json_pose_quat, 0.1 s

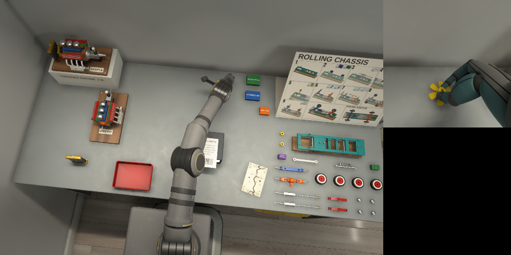R 733 -104 15, 23 26 -94, 74 -67 0, 2, tips 13 28 104, 13 49 105, 5 37 59. Base. Camera 145 -33 1153, 31 3 -95, 11 -99 0
{"arm": {"position": [0.733, -0.104, 0.015], "rotation": [0.072, -0.900, -0.400, -0.160], "gripper": 0.002, "thumb": [0.013, 0.028, 0.104], "index": [0.013, 0.049, 0.105], "middle": [0.005, 0.037, 0.059]}, "base": [0.000, 0.000, 0.000]}

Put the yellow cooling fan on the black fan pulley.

{"arm": {"gripper": 0.000, "thumb": [0.014, 0.039, 0.102], "index": [0.014, 0.039, 0.102], "middle": [0.005, 0.037, 0.057]}}
